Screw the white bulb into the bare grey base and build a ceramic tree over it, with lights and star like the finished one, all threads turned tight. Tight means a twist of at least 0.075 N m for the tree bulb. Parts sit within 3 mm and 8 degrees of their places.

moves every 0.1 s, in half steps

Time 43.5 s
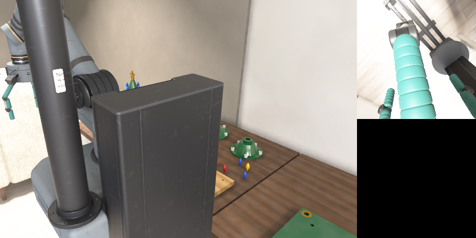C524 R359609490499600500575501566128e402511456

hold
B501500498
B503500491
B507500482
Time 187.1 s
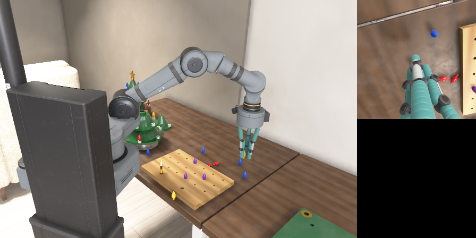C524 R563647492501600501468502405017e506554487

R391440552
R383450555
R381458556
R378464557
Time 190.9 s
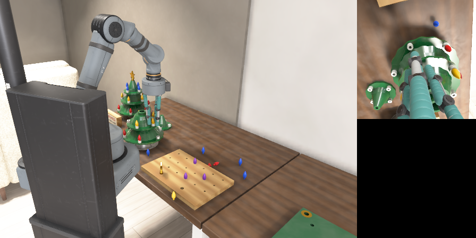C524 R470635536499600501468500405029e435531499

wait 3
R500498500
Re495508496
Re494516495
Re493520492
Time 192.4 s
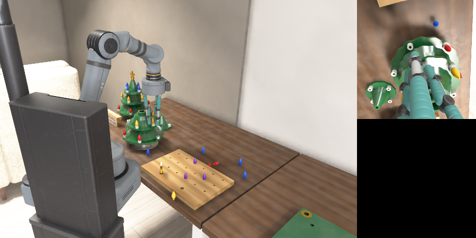C524 R469635536499600501468500405029e431544494

Re500514500
hold
hold
R500488500
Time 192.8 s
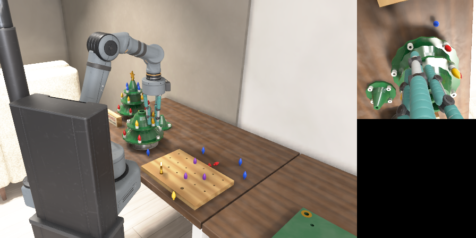C524 R469635536499600501468500405029e431546494

R501474498
R502462495500502500500
R504458486499508502500
R509466460497520501500
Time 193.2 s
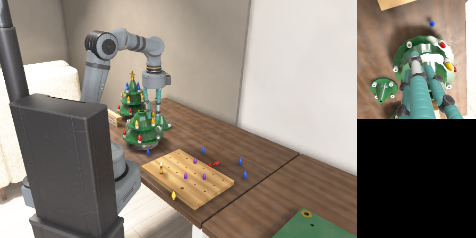C524 R470626534499600501464500407029e430544492

R516482430497532503500
R524500403494546504500
R529514386494556504500
R531526378492560503500
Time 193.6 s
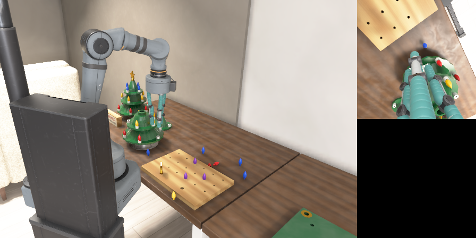C524 R476627512496600499433497426029e428542485

R530532375490560502500
R530536375490560502500
R532538376490560502500
R532540376488560501500
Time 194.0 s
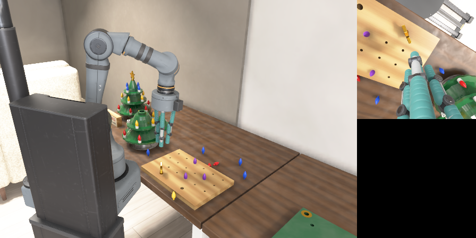C524 R483635485493600496407492463029e432542482

R530544375487558501500
R529546377487558501500
R529546382487556501500
R528544394487550499500
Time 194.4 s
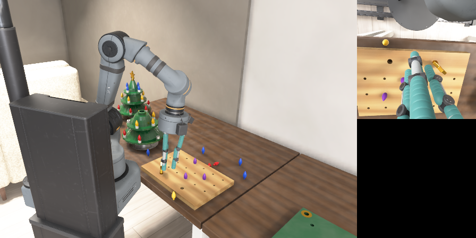C524 R489645459489599492401489506029e445543479

R524542408490542498500
R518536425492534499500
R515530443492526499500
R509524465493516497500
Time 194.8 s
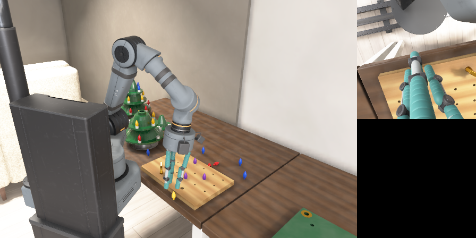C524 R493652444487599490405490530029e458546472

R505516480495510498500
R501508492
hold
hold
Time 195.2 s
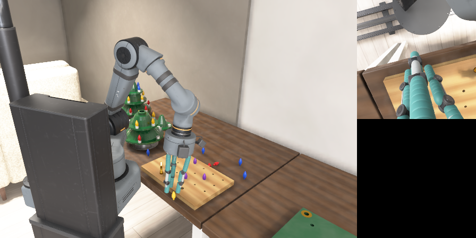C524 R493654442487599489406492533029e459546471

R500500500
R500502500
R500512500
R500522500
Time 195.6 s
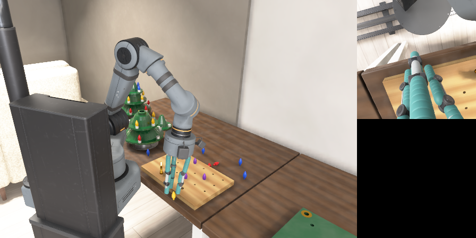C524 R493655442487599489406492533029e460547471

R500528500
R500530500
R500526500
R500518500
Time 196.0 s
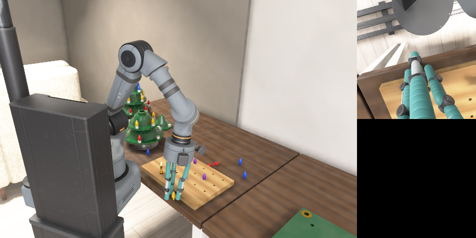C524 R493661442487598488406492533029e463548469

R500510500
hold
hold
R500498500500500500484
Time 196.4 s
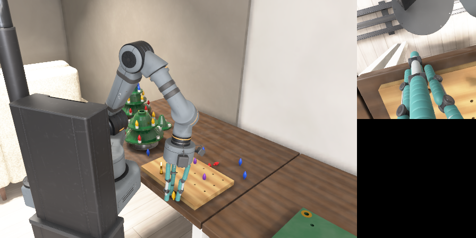C524 R493662442487599488406492533029e464549469

hold
hold
hold
hold
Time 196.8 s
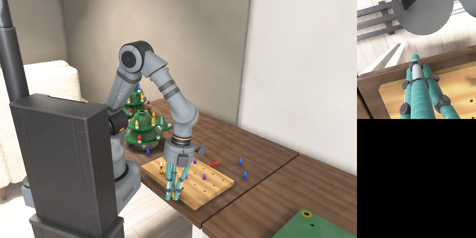C524 R493662442487599488406492533017e463549469

hold
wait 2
R500488500
R499472502
R494448513
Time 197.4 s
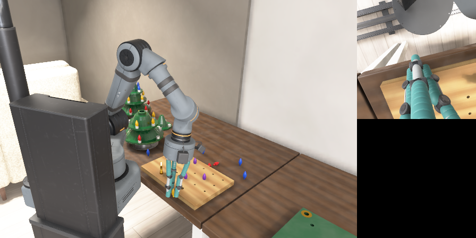C524 R493658443488599488406492533017e462548470

R486428527500502500500
R473418551502504501500
R458418573501506503500
R448426591501506503500
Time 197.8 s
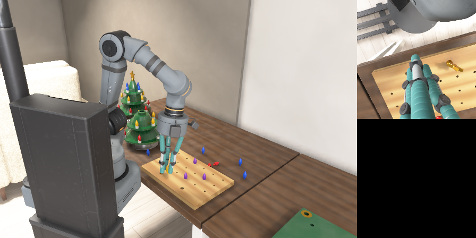C524 R486640455488599489407493536017e446542478

R443438602501508503500
R441450607503508503500
R439458611503508503500
R438464613503508503500
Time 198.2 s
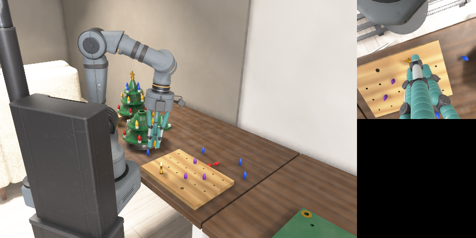C524 R473629479487599490409493541017e427541482

R438470615503510503500
R438476615504510502500
R438480615504510502500
R437486616504510502500
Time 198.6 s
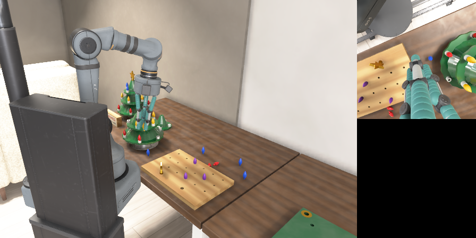C524 R459623504486599491412492547017e420541480

R436492618503508503500
R436496618503508503500
R437502616504510502500
R441510607504510502500
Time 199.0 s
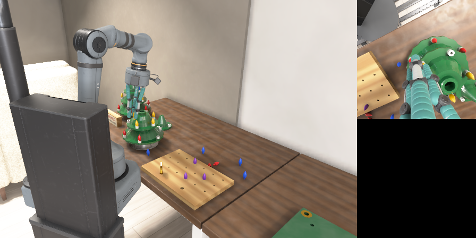C524 R446623529484598492415491552017e423542486

R446516596504508502500
R459524576504506500500
R471528555
R483526532
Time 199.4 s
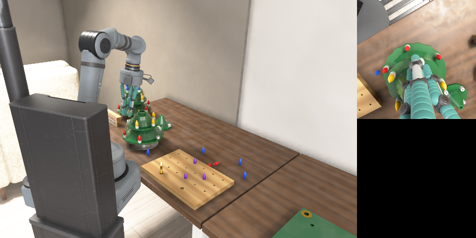C524 R437628543484598493417490555017e424544496

R492522514502502501500
R498512505
hold
hold
hold
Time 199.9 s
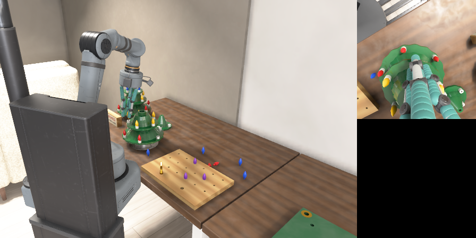C524 R437630544484598494418490556017e424545497

R500504500
R500506500
R500508500
R500510500
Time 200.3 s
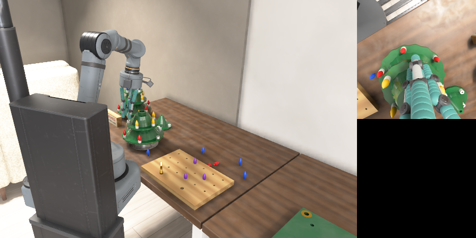C524 R437631544484598494418490556017e424545498

R500512500
R500512500
R500510500
R500510500
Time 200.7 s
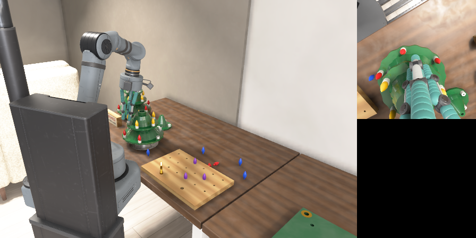C524 R437634545484598494417490556017e424546498

R500508500
hold
R500500500
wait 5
R500500500500500500512
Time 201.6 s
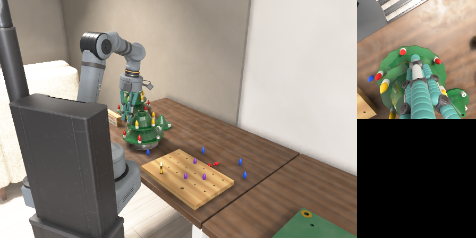C524 R437635544484598494418490556017e424546498

hold
hold
hold
hold
hold
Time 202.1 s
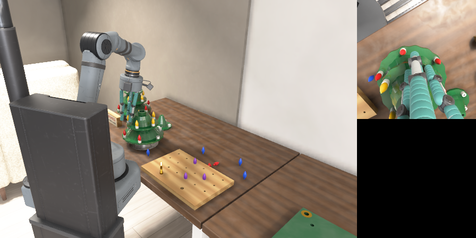C524 R437635544484598494418490556029e424546498

R502490501
R502474501
R506454505500498500500
R511440514500494500535
